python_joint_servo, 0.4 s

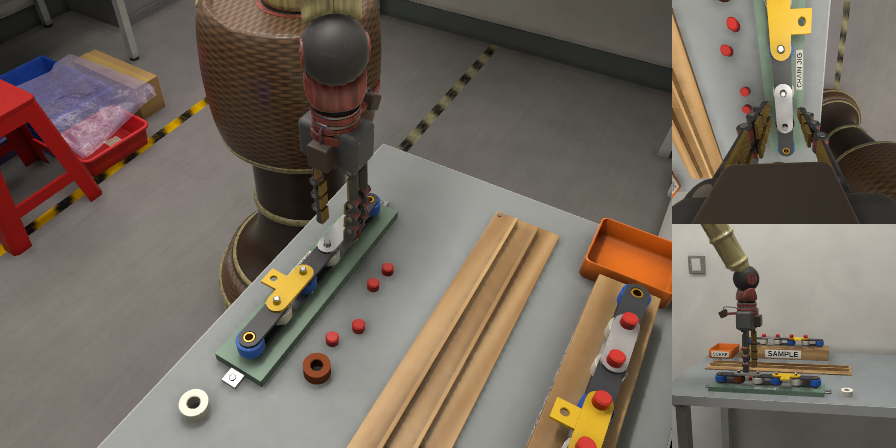R joints 60 18 36 94 1 32 41, 297 -461 868, 0 0 -100, -98 19 0, 44. Torso joints 235. Base. Camera 531 -1027 1481, -27 64 -72, 93 37 -1
arm.servo_j([1.048, 0.317, 0.630, 1.638, 0.009, 0.553, 0.710])
arm.gripper.move(0.044)
torso.move(0.235)
base.move(0.000, 0.000, 0.000)

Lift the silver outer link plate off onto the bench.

arm.servo_j([1.045, 0.339, 0.643, 1.630, 0.001, 0.526, 0.719])
